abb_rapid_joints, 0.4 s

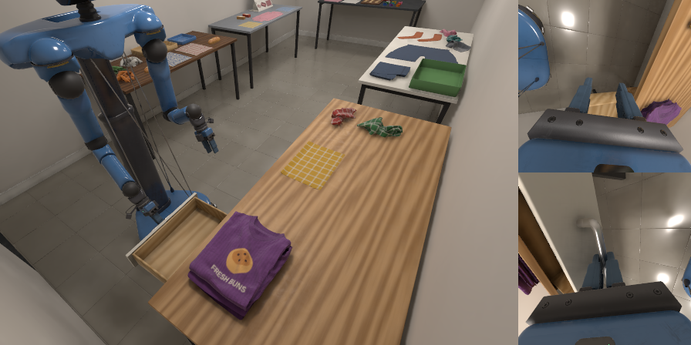R joints 12 -25 97 16 -33 -113, 390 -245 718, 64 2 -77, -77 -2 -64, 12. L joints -13 -11 131 -4 -99 -79, 420 154 931, 37 -1 -93, 93 0 37, 45. Torso joints 707. Base. Camera 1275 -601 1798, -43 59 -68, 83 56 -4
T_ROB_R: MoveAbsJ [11.5,-25.2,96.5,15.8,-32.9,-113.4], vmax, fine, tool0;
T_ROB_R: g_MoveTo 11.8;
T_ROB_L: MoveAbsJ [-13.1,-10.5,131.5,-4.4,-99.3,-78.7], vmax, fine, tool0;
T_ROB_L: g_MoveTo 44.7;
Set_torso [706.6];
Set_base [0.0,0.0,0.0];

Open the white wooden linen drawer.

T_ROB_R: MoveAbsJ [12.7,-27.4,98.2,16.8,-32.8,-114.9], vmax, fine, tool0;
T_ROB_R: g_MoveTo 6.0;
T_ROB_L: MoveAbsJ [-13.2,-10.8,131.7,-4.4,-99.2,-78.7], vmax, fine, tool0;
